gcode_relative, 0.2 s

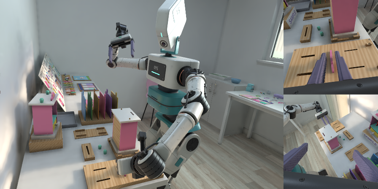R 345 -81 1178, 23 73 -64, 77 -54 -35, 128. L 483 401 820, -3 -82 -58, -100 3 0, 24. Base. Camera 738 997 1305, -44 -85 -29, -90 43 9

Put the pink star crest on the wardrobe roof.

T2 G91 G1 X-0.6 Y-7.1 Z-13.9
